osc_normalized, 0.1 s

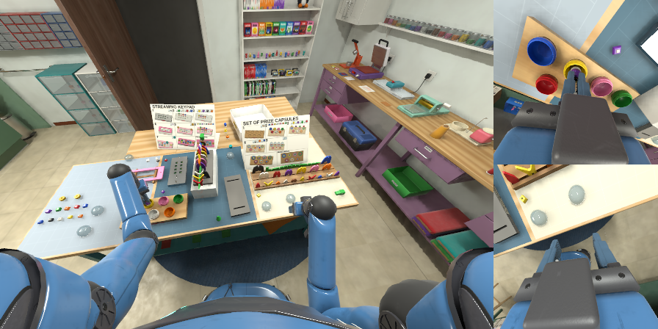R 431 -227 966, 41 0 -91, 1 -100 0, 63. L 521 509 889, 0 0 -100, 55 -84 0, 8. Base. Head 0 49. Camera 109 0 1630, 66 0 -75, 0 -100 0

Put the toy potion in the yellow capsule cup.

[0.000, 0.000, 0.000, 0.000, 0.000, 0.000, -0.34, 0.000, 0.001, -0.023, 0.000, 0.000, 0.000, 0.87, 0.000, 0.000, 0.000, 0.000, 0.000]
